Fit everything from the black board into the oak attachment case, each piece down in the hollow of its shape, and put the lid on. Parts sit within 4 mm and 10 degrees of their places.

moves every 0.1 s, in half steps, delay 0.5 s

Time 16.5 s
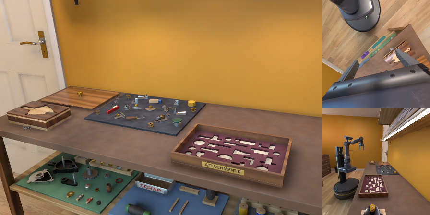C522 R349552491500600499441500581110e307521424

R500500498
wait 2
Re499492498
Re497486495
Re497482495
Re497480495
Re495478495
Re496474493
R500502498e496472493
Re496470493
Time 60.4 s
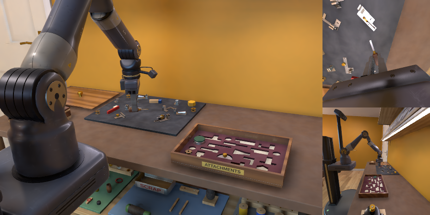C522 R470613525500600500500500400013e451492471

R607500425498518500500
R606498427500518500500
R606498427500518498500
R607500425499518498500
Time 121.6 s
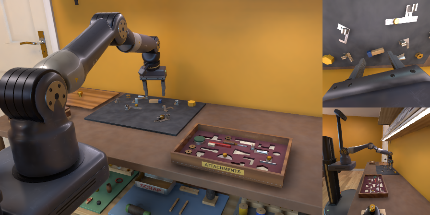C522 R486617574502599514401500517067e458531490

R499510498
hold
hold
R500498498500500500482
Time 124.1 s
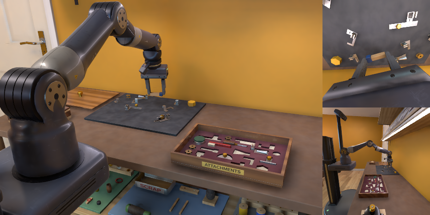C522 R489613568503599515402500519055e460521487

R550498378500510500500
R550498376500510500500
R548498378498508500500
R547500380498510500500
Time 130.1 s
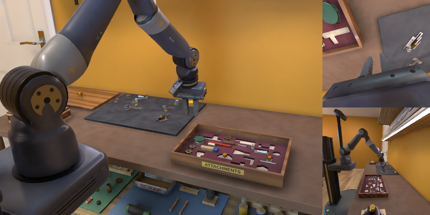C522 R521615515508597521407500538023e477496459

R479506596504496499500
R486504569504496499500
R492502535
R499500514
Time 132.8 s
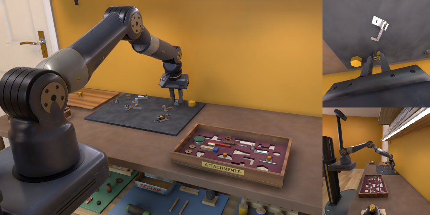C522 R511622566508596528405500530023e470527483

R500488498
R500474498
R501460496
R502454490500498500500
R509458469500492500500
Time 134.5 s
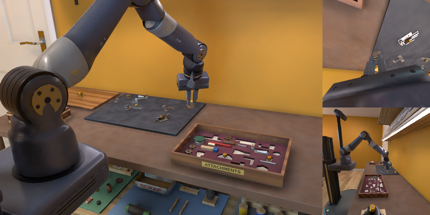C522 R524611525495595529401500484012e480502462

R538500377500460500500
R538498377500460500500
R538500375498460500500
R538504377498460500500
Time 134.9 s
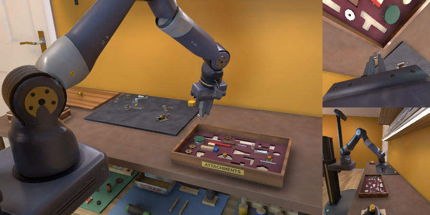C522 R532611498486595527410500456012e488498449

R537508381498460500500
R533510397500466500500
R526510420500474500500
R515508448498484500500
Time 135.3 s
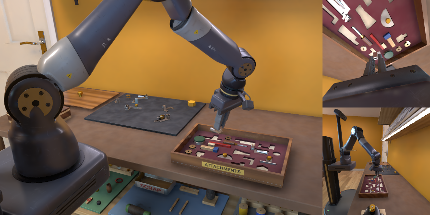C522 R541611471479595522428500431012e495498436

R508504475498492500500
R502502492
hold
R498498500500500498500
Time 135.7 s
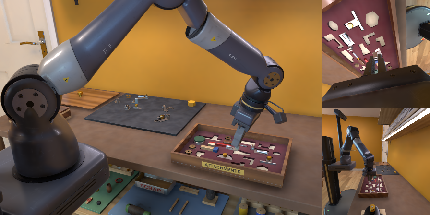C522 R549613447473595516449500414012e502501424

hold
hold
hold
hold
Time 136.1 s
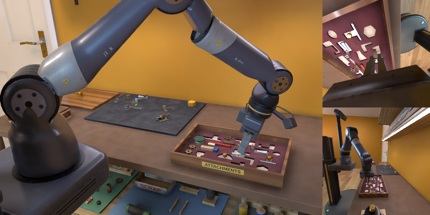C522 R551614441473595513454499411012e504503421

R498500501
R497500503
hold
hold
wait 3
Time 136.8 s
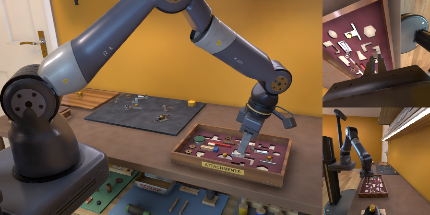C522 R551614442473595514454500411012e504503421

hold
R498512500
R498524500
R498528500
R500524498
R498520500
R498514500
R498508500
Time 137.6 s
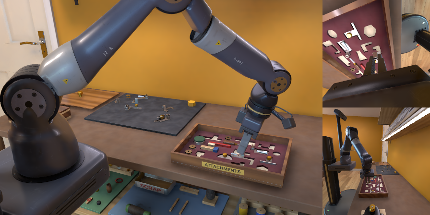C522 R550615442473595513454500411012e504503421

R500504500
R498502500
R498500500
hold
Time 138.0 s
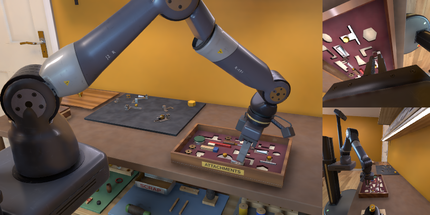C522 R550621442473595514454500411012e506507422

hold
R498500500500500500510
R498500500500500500505
hold
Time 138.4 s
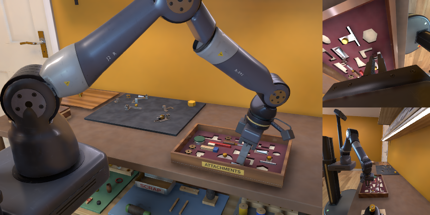C522 R551623442473595514454500411012e507508422

hold
R498494500
R498486500
R498476500
R498468501499500498500
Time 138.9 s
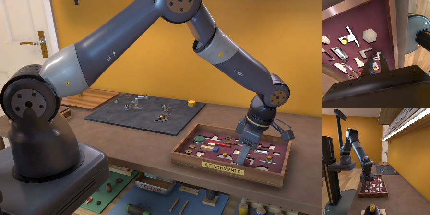C522 R550623442473595514454500411018e507508422

R488468514499500496507
R474474533499500496500
R456484553497500497500
R439492574497498497500
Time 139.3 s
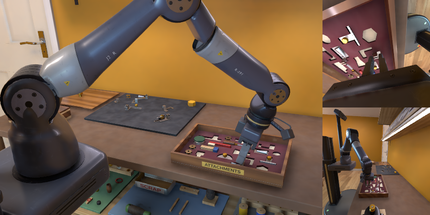C522 R550621442473595514454500411017e506507422

R428498586497498495500
R423498590498498493500
R423498590498496493500
R422498594498496493500
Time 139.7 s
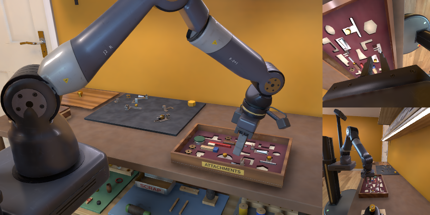C522 R548615445476596513454500411024e502501424

R424500593499498494500
R422500592499498494500
R423498590498498493500
R424498593498498493500
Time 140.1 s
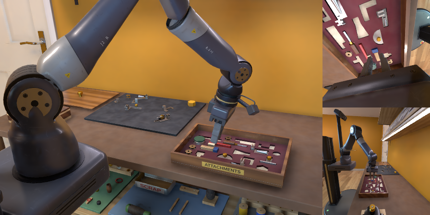C522 R533615463479597510455499410024e494495435

R422500594497498495500
R425500591497498495500
R425498589498498493500
R424498593499498494500
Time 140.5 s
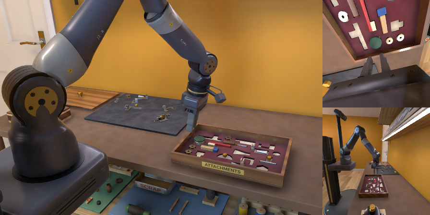C522 R516615484484598507458500409024e483492447

R424498593499498494500
R423500590498496493500
R422500592
R424500593499498496500
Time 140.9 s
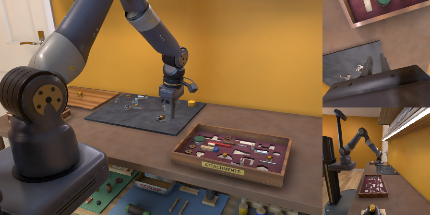C522 R499615505489599504459499409024e472492460

R423500590499498496500
R425504589499498496500
R431506582501498496500
R440506570500498498500
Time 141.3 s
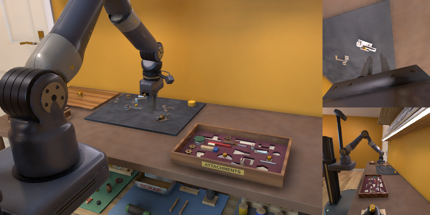C522 R482615525494600501461499408024e460496471

R460504548500498498500
R479504526
R491502510
hold
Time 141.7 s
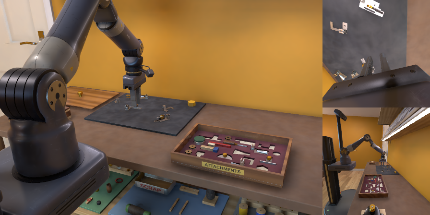C522 R466616546498600500462499407024e449505482

hold
hold
hold
hold
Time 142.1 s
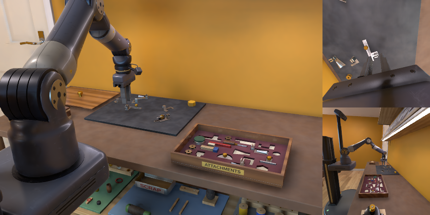C522 R456617557500600499463499407024e444513488

R503498497
hold
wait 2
R501508496
R501518496
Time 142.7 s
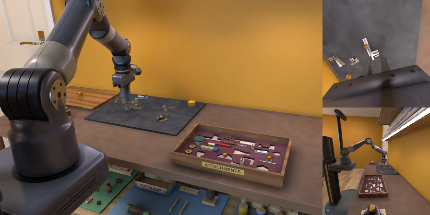C522 R455617558500600500463500407024e443513488

R500524498
R500522498
R500514498
R500508498
hold
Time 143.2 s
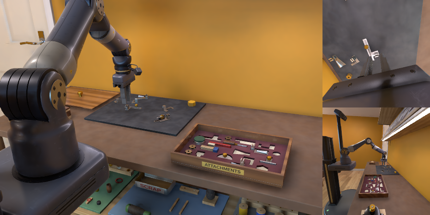C522 R456618558500600500463500407024e444513488

hold
R500498498500500500484
hold
hold
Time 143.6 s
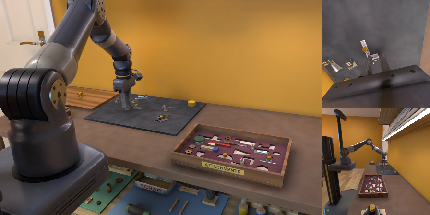C522 R456623557500600499463499407024e444516489

hold
hold
R500498498500500500495
hold
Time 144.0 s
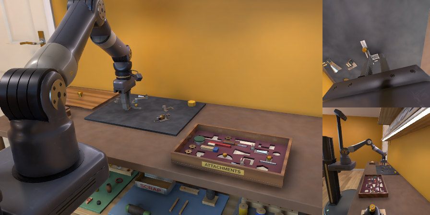C522 R456623558500600499463499407017e444517489

hold
R500486498
R501474496
R503460497500502500500
R506454493500506500500
R516460483500518500500
R532470471500534500500
R547484458500552500500
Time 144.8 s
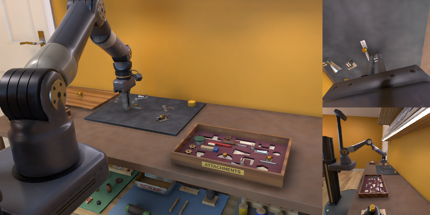C522 R456623558500600499463499407011e444516489

R560492449500564500500
R565498442500572500500
R566498440500572500500
R568498440500574500500
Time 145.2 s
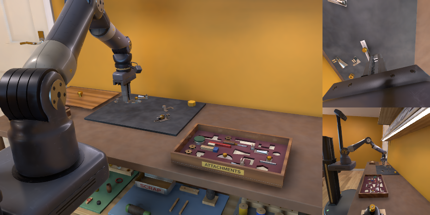C522 R457614556500600499457499410011e444510486

R568498440500574500500
R568498440500574500500
R568498438498576500500
R568498440498576500500
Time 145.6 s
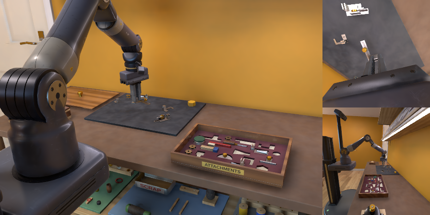C522 R470612546500600500421499439011e451503480

R568498440500574500500
R566498440500574498500
R568498440500574498500
R566498440500574500500
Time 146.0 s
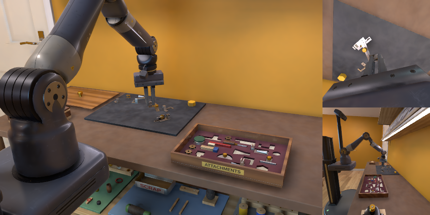C522 R484612533499600500400499491011e459499474

R566498440500574500500
R566498440500574500500
R568498438500576500500
R568498440500576500500
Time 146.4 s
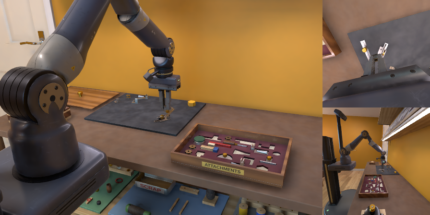C522 R500612520500600500412500547011e467496467

R565500442498574500500
R566504440498574500500
R565506442500572498500
R556508448500562498500
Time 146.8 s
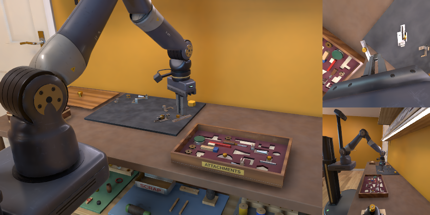C522 R514612507499600500451500587011e475495460

R543508459500550500500
R529508474500532500500
R513506489500514500500
hold
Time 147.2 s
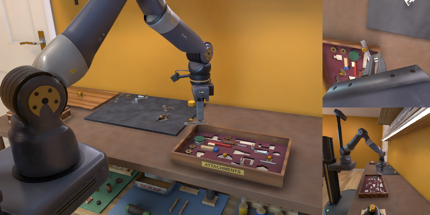C522 R529613494499600499507501600011e483496454

hold
hold
R499498498
hold
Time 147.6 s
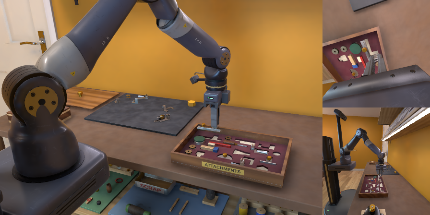C522 R539615485499600500544500590011e489499449

R499498498500502500500
R498498500
hold
hold
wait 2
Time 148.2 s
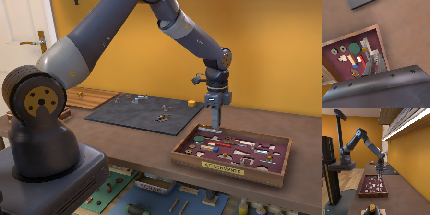C522 R540615485499600500545501589011e490499449

hold
R498498500
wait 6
R499512498
R499526498
R499530498
R498526500
R500518500
R498512500
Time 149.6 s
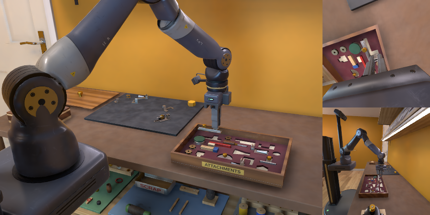C522 R540615485499600500546501589011e489499449

R499508498
R499506498
hold
R500500500
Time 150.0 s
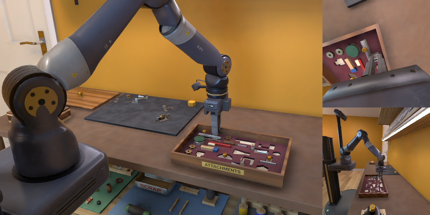C522 R540621485499600500546501589011e491503450

hold
hold
R500500500500500498510
R500500500500500498505
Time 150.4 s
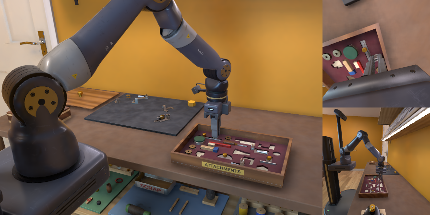C522 R540624485499600500546501589011e492504451

hold
hold
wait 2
R499494498
R499484498
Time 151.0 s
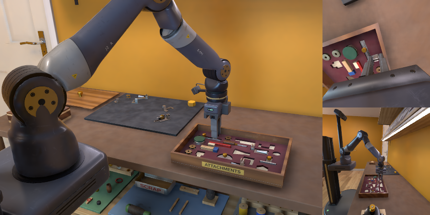C522 R540624485500600500546500589021e492504451

R498474500
R495466503500498500500
R485466513500490500507
R470472530500480500500
R451482550500466502500
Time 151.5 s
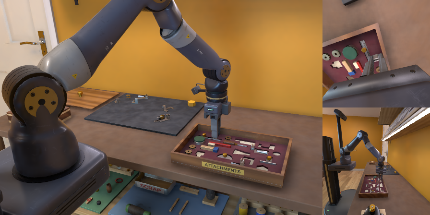C522 R540624485500600500546500589016e492504451

R433490572500452500500
R422496584500444500500
R414500590500440500500
R415502589500438500500
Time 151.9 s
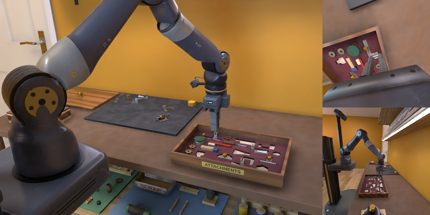C522 R538617486500600500543500590019e489500450

R417504587500440500500
R423506580501444502500
R436506569501454502500
R454506546502468500500
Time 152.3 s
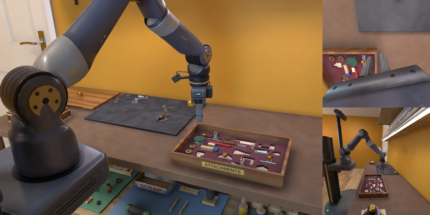C522 R525615501500600499511501599023e481498458

R473504526502482500500
R489502510500492500500
R498500501
hold
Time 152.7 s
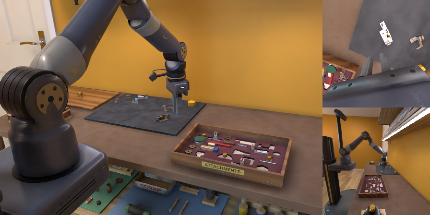C522 R507616520500600499466501594023e472501469

hold
hold
hold
hold
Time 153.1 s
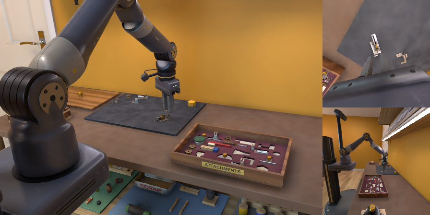C522 R500617528500600499450501587023e468503473

R501498496
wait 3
R500508500
R500520498
R500524498
R500520498
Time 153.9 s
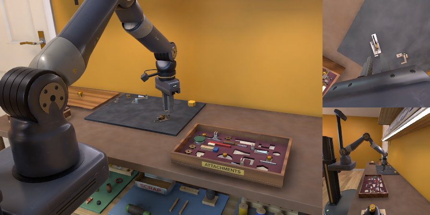C522 R500617527500600499451501587023e468503473

R500514498
R500510498
hold
hold
R498498500500500500484
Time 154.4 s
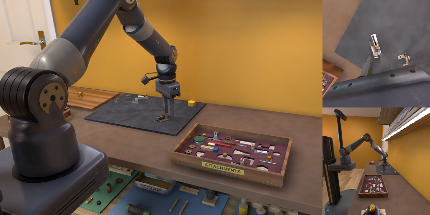C522 R500621528500600499451501587023e469506474

hold
hold
R500498498
hold
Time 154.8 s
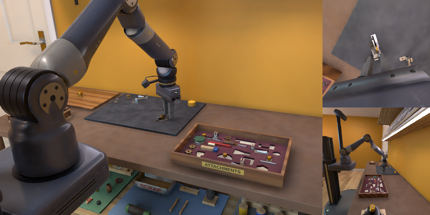C522 R501624528500600499451501587023e469507475

R500498498502500500495
hold
hold
R499486498
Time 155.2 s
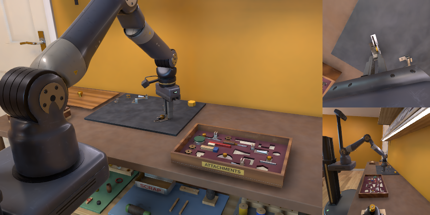C522 R500623528500600499451501587012e469507475

R500474498
R503462497500502500500
R506456491500504500500
R522460477500510500500
R545470459500518500500
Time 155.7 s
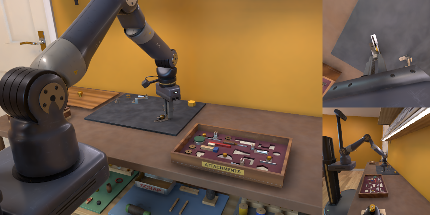C522 R500623528500600500451500587012e469507474

R568484440500528500500
R584494426500536500500
R592498417500540500500
R595498414498540500500
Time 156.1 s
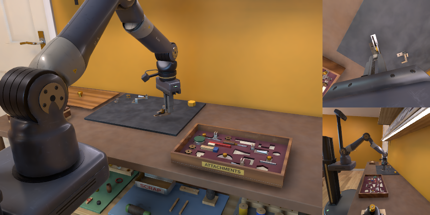C522 R501616527500600500452500588012e468502472

R598498410498540500500
R595498412500540500500
R595498414500540500500
R594500416500540498500
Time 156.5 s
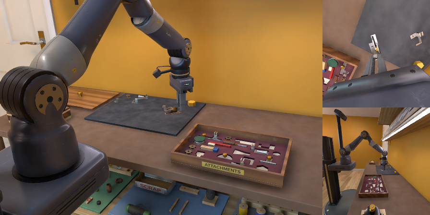C522 R515612515499600500471500596012e475499464

R595504412499542498500
R590506415498540500500
R577510428500532500500
R564510441500526498500
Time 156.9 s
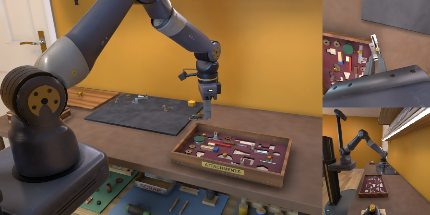C522 R537612496499600500502500600012e487500454

R540506462500518498500
R519504482500510500500
hold
R500500500
